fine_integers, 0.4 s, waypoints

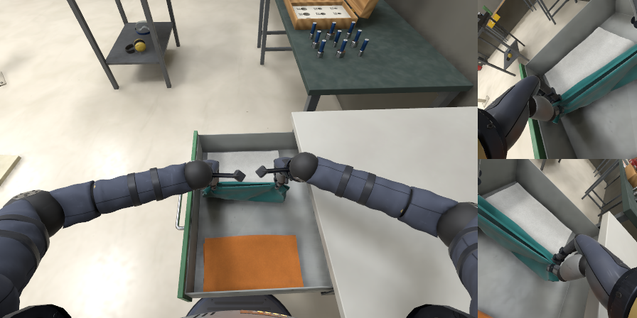R 505 -134 746, -13 0 -99, 99 11 -13, 1, tips 23 33 125, 22 51 126, 8 48 125, -13 47 121, -28 49 109. L 497 82 747, -8 0 -100, -100 3 8, 1, tips 13 -36 125, 21 -52 126, 4 -53 127, -13 -48 121, -28 -49 109. Base. Head 0 54. Camera 123 0 1409, 59 0 -81, 0 -100 0
50462,-13396,74598,-20270,-22662,1366,108,2259,3326,12517,2155,5073,12580,780,4795,12487,-1272,4749,12119,-2785,4929,10877,49695,8176,74749,21497,-22087,-812,111,1333,-3624,12489,2140,-5162,12603,371,-5308,12686,-1281,-4779,12139,-2804,-4921,10922,0,0,0,-2,9439

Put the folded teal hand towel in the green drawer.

47420,-13564,71869,-19908,-22237,2161,0,2027,7483,10362,1861,2626,11396,492,3830,11927,-1269,4733,12110,-2771,4916,10871,46608,8110,72002,21126,-21687,-1548,0,2009,-7845,10193,1832,-2574,11302,519,-3777,11891,-1291,-4770,12118,-2797,-4917,10923,0,0,2,-2,9420
